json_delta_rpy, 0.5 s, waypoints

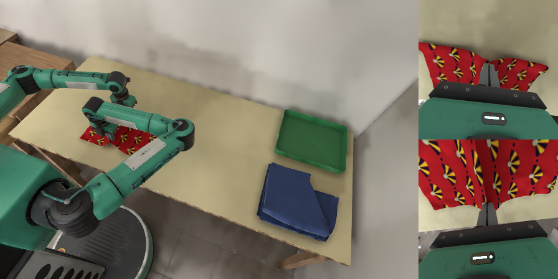R 442 -20 90, -1 0 -100, 3 -100 0, 2. L 603 -16 89, 0 0 -100, 3 -100 0, 2. Base. Camera 27 -628 1006, 52 16 -84, 34 -94 4

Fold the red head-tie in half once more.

{"right": {"position": {"x": 0.0, "y": -3.2, "z": 13.6}, "rotation": {"roll": 0.2, "pitch": 0.0, "yaw": 0.4}, "grip": 0.01}, "left": {"position": {"x": 0.1, "y": -3.5, "z": 13.7}, "rotation": {"roll": 0.0, "pitch": -0.1, "yaw": -0.5}, "grip": 0.00}, "base": {"forward": 0.4, "left": 0.0, "turn_left": 0.0}}
